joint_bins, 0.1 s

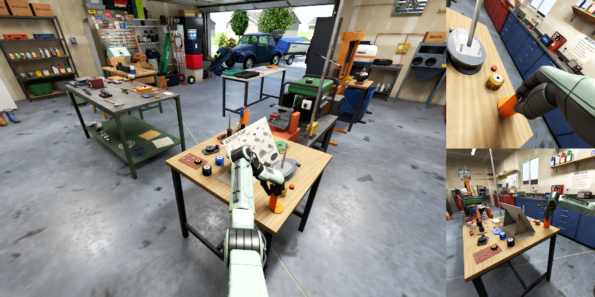R joints -32 54 54 -44 -99 73, 773 257 903, 8 -9 -99, 61 -79 12, 1, tips 20 46 148, 31 67 150, 8 64 150, -13 49 72. Torso joints 536. Base. Head 36 31. Camera 103 52 1540, 70 50 -52, 58 -81 0

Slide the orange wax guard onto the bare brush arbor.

128 129 131 128 126 126 0 128 128 128 128 128 128 128 128 128 128 128 128 128 128 128 128 128 128
